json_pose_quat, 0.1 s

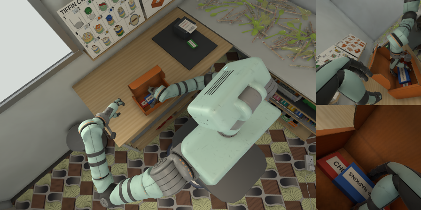R 468 8 788, 0 0 -100, 100 -8 0, 71, tips 13 -3 104, 18 80 106, 3 81 105. L 436 219 1010, 15 -31 -94, -40 85 -35, 36, tips 12 -15 104, 18 -63 105, 3 -64 105. Base. Camera 68 208 1764, 32 -17 -93, -66 -74 -9
{"right": {"position": [0.468, 0.008, 0.788], "rotation": [0.000, -0.734, -0.679, 0.000], "gripper": 0.071, "thumb": [0.013, -0.003, 0.104], "index": [0.018, 0.080, 0.106], "middle": [0.003, 0.081, 0.105]}, "left": {"position": [0.436, 0.219, 1.010], "rotation": [0.039, -0.215, 0.961, -0.171], "gripper": 0.036, "thumb": [0.012, -0.015, 0.104], "index": [0.018, -0.063, 0.105], "middle": [0.003, -0.064, 0.105]}, "base": [0.000, 0.000, 0.000]}

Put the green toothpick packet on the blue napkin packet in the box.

{"right": {"position": [0.468, 0.008, 0.793]}, "left": {"position": [0.437, 0.219, 1.010], "middle": [0.003, -0.063, 0.105]}, "base": [0.000, 0.000, -0.001]}
